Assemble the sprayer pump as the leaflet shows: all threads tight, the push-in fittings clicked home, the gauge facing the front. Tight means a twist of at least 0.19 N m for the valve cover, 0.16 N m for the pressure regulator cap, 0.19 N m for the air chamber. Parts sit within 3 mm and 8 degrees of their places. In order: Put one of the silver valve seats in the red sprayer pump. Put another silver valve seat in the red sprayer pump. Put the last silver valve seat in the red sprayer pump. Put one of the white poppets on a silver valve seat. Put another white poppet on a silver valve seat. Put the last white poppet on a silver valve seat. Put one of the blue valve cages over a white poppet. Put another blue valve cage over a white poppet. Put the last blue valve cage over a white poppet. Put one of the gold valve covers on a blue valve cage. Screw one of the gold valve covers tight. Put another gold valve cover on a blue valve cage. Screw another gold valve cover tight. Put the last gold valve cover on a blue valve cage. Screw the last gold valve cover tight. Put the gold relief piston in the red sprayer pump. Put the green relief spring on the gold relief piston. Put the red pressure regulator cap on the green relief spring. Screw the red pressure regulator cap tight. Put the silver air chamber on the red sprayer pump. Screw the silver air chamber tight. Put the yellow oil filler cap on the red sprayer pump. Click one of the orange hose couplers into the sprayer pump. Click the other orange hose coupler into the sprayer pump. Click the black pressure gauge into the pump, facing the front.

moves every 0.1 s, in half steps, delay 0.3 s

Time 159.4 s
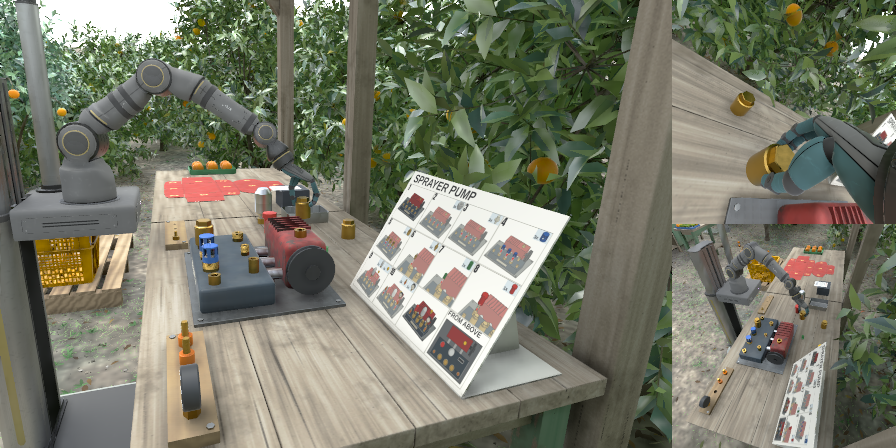C516 R474570559501600500598499482036t513513605i520562605m505562605e379487558

R398446396499510502500
R404456388499504502500
R408466380501500502500
R415478374501496502500
R422488368500492500500
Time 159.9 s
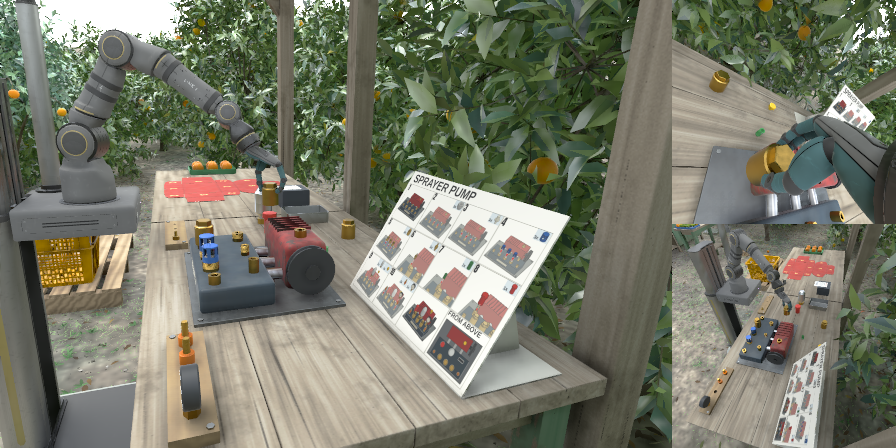C516 R454558539501600500596499473036t513513605i520562605m505562605e360473551

R429498364498488501500
R436508362498486501500
R442518360498486501500
R449526361500488500500
R459532375
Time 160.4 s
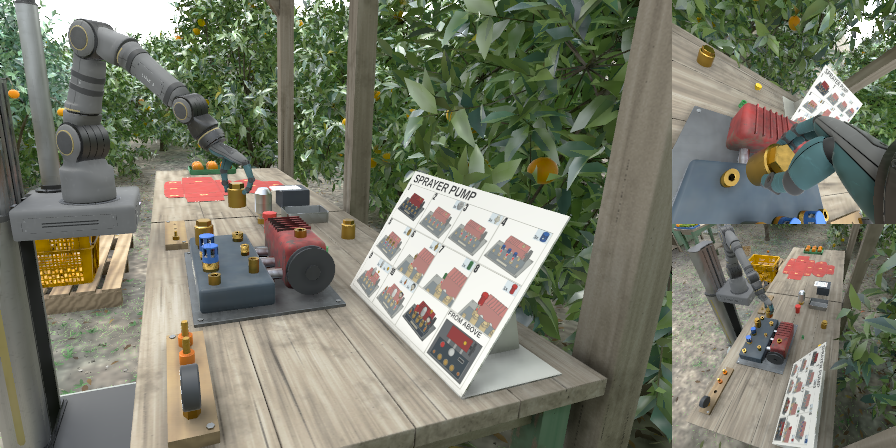C516 R438556514500600500598500478036t513513605i520562605m505562605e350470542

R468536395
R481526431t501529492i499486497
R490514463498498501500
R496506487
hold
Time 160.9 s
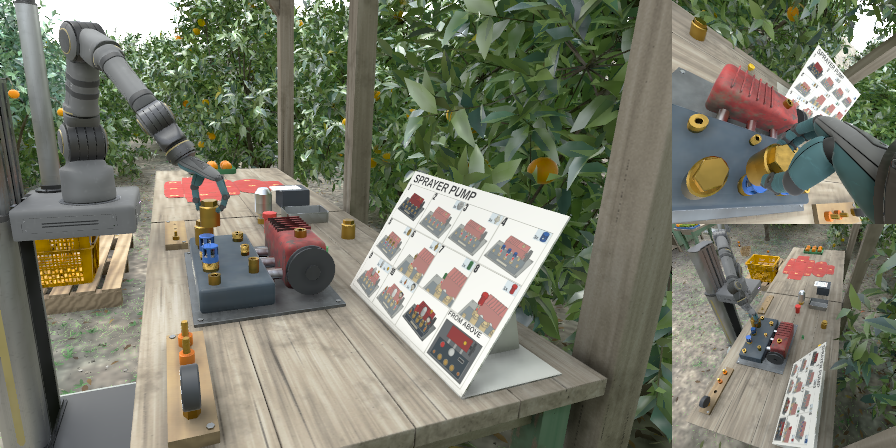C516 R430562490500600501599500483036t513513605i520562605m505562605e351474531

hold
hold
R502502501
R503506503
R503510503
R502512501
